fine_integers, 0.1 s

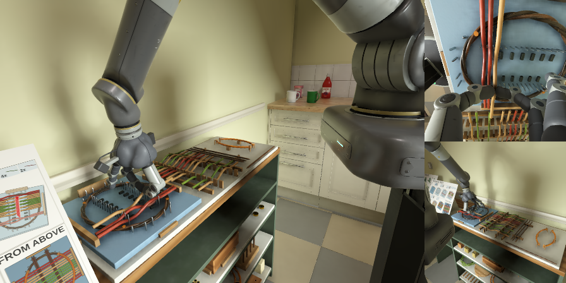R 613 19 75, 2 -19 -98, 92 -38 9, 1, tips 0 -13 158, 30 107 170, 0 10 160, -30 111 167. Base. Camera 309 518 390, 20 -93 -31, -98 -20 -4
61323,1894,7543,24768,16480,-1350,53,0,-1333,15814,3035,10747,17000,0,1050,15991,-3034,11132,16704,0,0,0

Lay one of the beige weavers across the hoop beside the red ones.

61418,2080,6524,24644,16495,-1542,0,0,-873,15552,3034,10757,17040,0,142,15406,-3034,11083,16721,0,0,1
